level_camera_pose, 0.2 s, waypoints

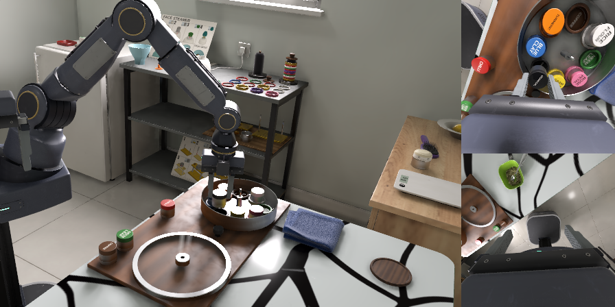R -369 327 582, 0 100 0, -85 0 -53, 110. L 18 564 966, -1 100 0, 100 1 4, 39. Base. Camera 655, 4 42 91, 100 -9 0
R408582396500600500415500447110 L505641492499600500600501504039 B500500500

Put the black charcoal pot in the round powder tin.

L506646492500600500600500504034
